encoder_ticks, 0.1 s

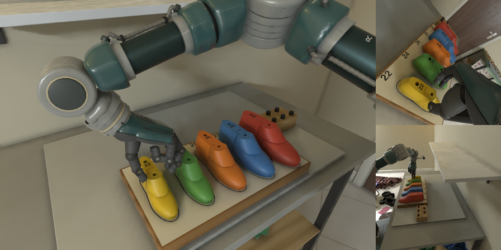R joints 114 -1 -114 79 122 -111 169, 456 46 911, -17 3 -99, -20 -98 1, 41, tips 16 17 124, 24 74 126, 6 74 125, -10 41 59, -22 41 53. Torso joints 559. Base. Camera 167 221 1226, 63 -56 -54, -67 -74 -1
3344,2034,757,2948,3442,780,3973,41,16,17,124,24,74,126,6,74,125,-10,41,59,-22,41,53,559,0,0,2048

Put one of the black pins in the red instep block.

3422,2068,712,3014,3464,827,3909,42,15,18,124,24,75,126,6,75,125,-10,41,62,-22,40,57,559,0,0,2048
